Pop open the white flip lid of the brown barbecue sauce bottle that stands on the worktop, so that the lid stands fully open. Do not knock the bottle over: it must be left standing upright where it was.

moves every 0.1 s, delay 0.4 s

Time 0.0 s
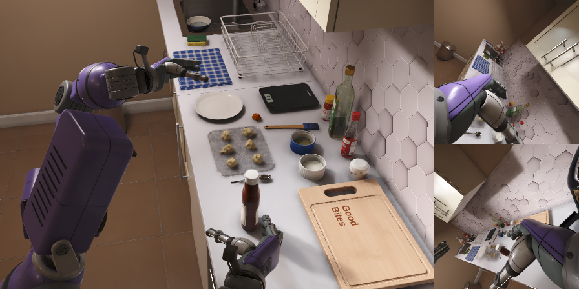C540 R514672388458530586591518538096t515488623i521606624m504606625r487607622e495717299 L491651498596521516520478405096t515512623i521394624m504394625r487393622e404679506

hold
Lm500502500
Li498500500m500519499r500511501
Li496500500m500544485r500542494
Li495500500m502556462r502564467
Li496500500m502543456r503553447
Lm502519467
Lm501505486r501503475
Lm500502493r500500492
Li500503501m500500495r500499496
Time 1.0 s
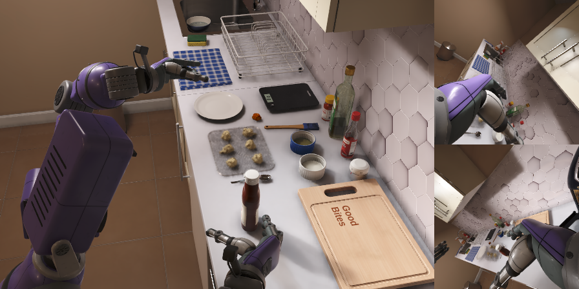C540 R514672388458530586591518538096t515488623i521606624m504606625r487607622e495717299 L491651499596521516520478405077t515512623i517395624m505446601r488448605e404679506

R498500505501498500500t500505501i500495501m500495500r500495500 L499504504501501502500t500494501i500511501r500500498
R494499514502495499500 L498509510503502506500t500489502i500516500
R490498525503491499500i500495501m500495500r500495500 L498516517505504510500t500488501i500514496
R485496533504487498500t500505501i500497501m500499500r500497500 L498523522506506513500t500489499i500512488
R482495536505486498500t500514502i500493501m500497500 L499528523507508514500t500490494i500505492
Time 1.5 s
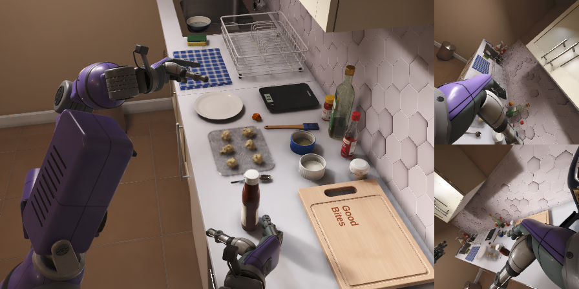C540 R513672389457529585590518540096t515489623i521605625m504605625r487606622e495717300 L491652499596523515520479404069t515511623i515399625m506456574r490460566e404679506

R481493538506486499500t500504501i500498500m500499500 L500529520507509515500t500489487i500504492
R481491537507487500500t500509501i500496500m500497500 L502529515507510514500t501490488i500501498
R480491537508487501500t500493499i500504499m500499500 L504529512507511513500t501488499i501510496m500500499r500500498
R480490538508488501500 L506529508507512512500t499501501i500502496m500500501r500500499
R480490539508490502500 L508528505506512511500t499500496i499501498r500500501
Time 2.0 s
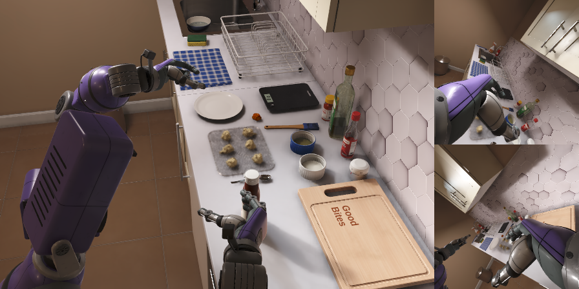C540 R505669405439524576579511560081t515502626i521595626m504600625r488600622e501718314 L490665509590543508512494401040t516492619i516417615m506456574r490460566e401692509

R482492540508492503500 L509527502507513511500t499492494i500505500m500500499r500500499
R486497541507496504500 L510526499507514510500t500501496i500499499m500501500r500500501
R493506541505501503500e500501517 L512525496507514509500t500498501i501504498m500500499r500500499
R500516538503505502500e499503508 L512524494508514507500t501494500i502508496m500500497r500500498
R508524531502509500500 L513521491508515507500t500502498i499497500m500500501r500500501
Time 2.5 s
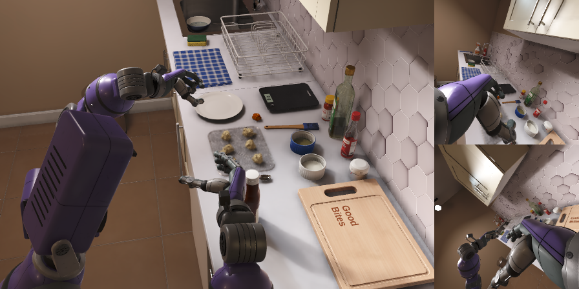C540 R494664424425514565566504575089t515495625i521599625m504599625r488600622e504720331 L493680513579561497492506401032t515486613i515421611m506456575r490460566e400701510

R512531527500511499500 L514521489508516507500t500504497i499494501m500500501r500500501
R515534521498511497500 L515519488508515506500
R517536516497511496500 L515517486508515505500
R518537513497512495500 L516516484509515504500
R519537511497511495500 L516514483509515503500
